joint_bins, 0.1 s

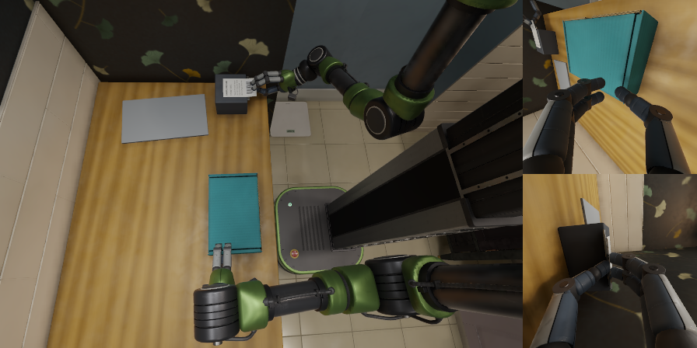R joints 73 -18 89 51 -73 -100, 369 -406 939, 98 18 -3, 3 1 100, 0, tips 0 -7 143, 12 6 145, -12 6 145. L joints 3 2 101 2 -103 -92, 475 148 984, 1 -67 -74, -1 74 -67, 14, tips 0 16 145, 12 -15 146, -12 -15 147. Torso joints 789. Base. Camera 429 174 1675, -8 -33 -94, -100 5 7

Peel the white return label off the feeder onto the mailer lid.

128 126 135 127 125 132 0 128 128 128 128 128 128 128 128 128 128 128 128 128 128 128 28 128 128 128 128 128 128 128 128 128 128 128 128 128
